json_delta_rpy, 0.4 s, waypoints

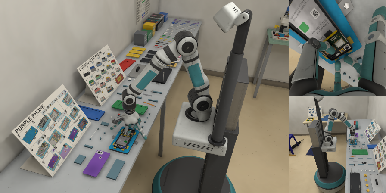R 424 137 17, -1 -5 -100, -8 -100 5, 33, tips 0 -24 132, 110 -36 132, 15 20 133, -15 20 132, -106 -35 135. Base. Camera 33 1184 1033, 23 -79 -57, -96 -29 1

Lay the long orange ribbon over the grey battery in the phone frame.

{"arm": {"position": {"x": 0.7, "y": -1.0, "z": 9.3}, "rotation": {"roll": -0.6, "pitch": 0.1, "yaw": -0.2}, "grip": 0.22, "thumb": {"thumb_x": 0.0, "thumb_y": -1.4, "thumb_z": 2.2}, "index": {"index_x": 3.4, "index_y": -1.0, "index_z": -3.5}, "middle": {"middle_x": 0.0, "middle_y": 0.2, "middle_z": -0.1}, "ring": {"ring_x": 0.2, "ring_y": -0.1, "ring_z": 0.1}, "little": {"little_x": -2.9, "little_y": -1.1, "little_z": -2.8}}}
